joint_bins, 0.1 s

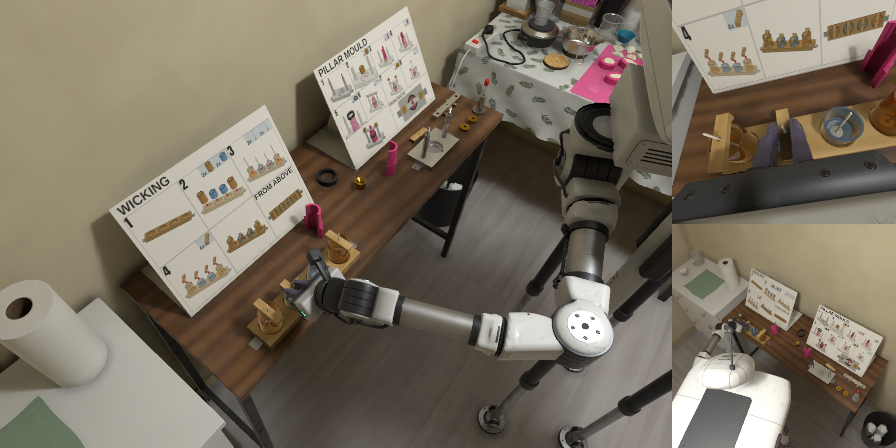R joints -95 83 94 95 74 41 32, 763 323 70, 70 -28 -65, -37 -93 -1, 17. Torso joints 630. Base. Camera 528 782 961, 18 -58 -79, -96 -30 0

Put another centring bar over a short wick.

128 128 128 128 128 129 128 63 128 128 128 128
